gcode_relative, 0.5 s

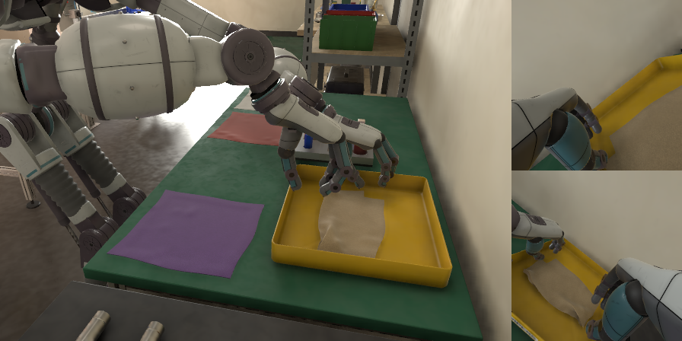R 792 -398 947, 1 0 -100, 99 14 1, 30, tips 21 32 153, 30 83 155, 6 83 154. L 913 -178 846, 35 -1 -94, -93 14 -34, 31, tips 21 -32 153, 29 -84 154, 6 -83 154. Base. Camera 840 -1034 1303, -20 86 -47, 97 23 0

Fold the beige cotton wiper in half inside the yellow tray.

T1 G91 G1 X0.0 Y0.0 Z0.0 A0.0 B0.0 C0.0 S30.3
T2 G91 G1 X0.9 Y-0.8 Z-11.3 A0.0 B0.0 C0.0 S30.7
